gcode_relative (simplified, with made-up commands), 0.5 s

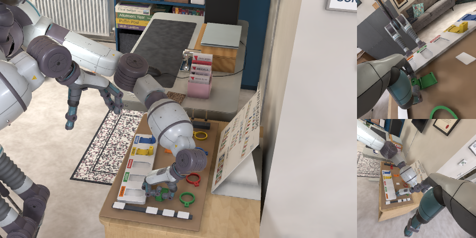R 477 -341 524, 0 0 -100, 72 70 0, 119, tips 21 -14 152, 30 130 154, 6 130 155. L 648 -124 22, -1 1 -100, 99 -16 -1, 8, tips 25 -37 132, 26 -76 135, 9 -54 86. Camera 739 -1412 1230, -2 84 -55, 100 4 3

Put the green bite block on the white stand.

T2 G91 G1 X-0.5 Y0.9 Z21.6 A-0.2 B-0.1 C1.2 S0.0
T2 M100 (middle) 0.0 -0.1 -4.7
